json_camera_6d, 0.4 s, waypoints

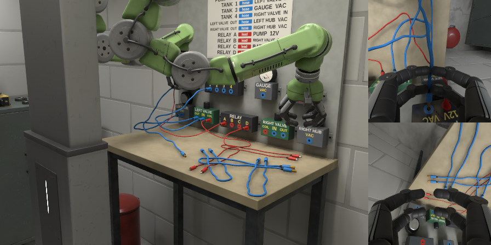R 336 2 1004, 7 81 59, -98 -4 18, 13, tips 18 -15 130, 18 14 130, -18 15 130, -18 -14 130. L -34 -156 1613, -14 92 36, -67 -36 65, 0, tips 19 9 130, 18 -7 131, -18 -9 130, -18 9 130. Base. Camera 395, 0 -98 -21
{"right": {"position": [0.336, 0.002, 1.004], "rotation": [-0.169, 0.590, -0.789, -0.983, -0.042, 0.180], "gripper": 0.013, "thumb": [0.018, -0.015, 0.130], "index": [0.018, 0.014, 0.130], "middle": [-0.018, 0.015, 0.130], "ring": [-0.018, -0.014, 0.130]}, "left": {"position": [-0.034, -0.156, 1.613], "rotation": [-0.729, 0.146, -0.668, -0.669, -0.358, 0.651], "gripper": 0.000, "thumb": [0.019, 0.009, 0.130], "index": [0.018, -0.007, 0.131], "middle": [-0.018, -0.009, 0.130], "ring": [-0.018, 0.009, 0.130]}, "base": [0.000, 0.000, 0.000]}

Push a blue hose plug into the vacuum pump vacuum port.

{"right": {"position": [0.336, 0.002, 1.005], "rotation": [-0.168, 0.589, -0.791, -0.983, -0.039, 0.179], "gripper": 0.014, "thumb": [0.018, -0.015, 0.130], "index": [0.018, 0.015, 0.130], "middle": [-0.018, 0.014, 0.131], "ring": [-0.018, -0.015, 0.131]}, "left": {"position": [-0.024, -0.156, 1.623], "rotation": [-0.726, 0.151, -0.671, -0.673, -0.355, 0.649], "gripper": 0.000, "thumb": [0.019, 0.002, 0.126], "index": [0.018, 0.007, 0.123], "middle": [-0.018, 0.002, 0.124], "ring": [-0.018, -0.003, 0.123]}, "base": [0.001, 0.000, 0.000]}
